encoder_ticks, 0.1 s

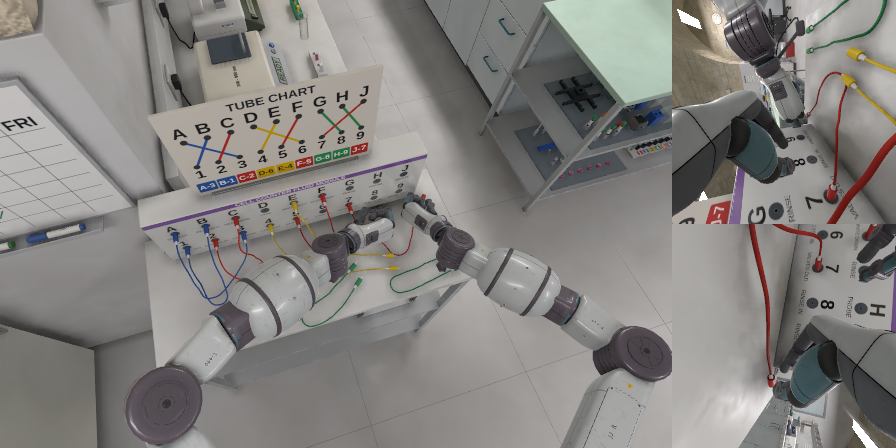R joints 119 61 -92 99 24 -38 3, 938 -391 913, 68 -53 -50, 64 77 5, 7, tips 22 38 153, 23 78 155, 8 54 93. L joints 146 17 -118 89 50 -6 -4, 899 -205 1012, 82 -25 -51, 26 96 -6, 8, tips 21 -38 153, 23 -78 155, 8 -54 93. Torso joints 306. Base. Camera 427 47 2002, 42 -13 -90, -29 -96 0
3406,2745,1004,3179,2318,1615,2082,7,22,38,153,23,78,155,8,54,93,3714,2241,711,3055,2621,1980,2005,8,21,-38,153,23,-78,155,8,-54,93,306,0,0,2048

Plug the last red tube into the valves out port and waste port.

3399,2744,1006,3177,2309,1616,2089,7,22,38,153,23,78,155,8,54,93,3714,2241,711,3055,2620,1980,2005,8,21,-38,153,23,-79,155,8,-54,93,306,0,0,2048
